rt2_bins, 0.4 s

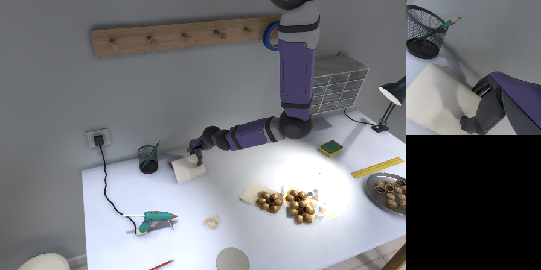R 251 -136 42, -2 2 -100, 64 -76 -3, 54, tips 15 13 122, 21 83 123, 4 82 123, -13 83 119, -27 84 106. Base. Camera 10 738 904, 19 -76 -63, -96 -27 4

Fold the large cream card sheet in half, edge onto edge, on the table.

0 128 128 130 128 128 128 50 128 121 128 128 134 127 128 135 128 128 134 128 127 133 126 128 128 128
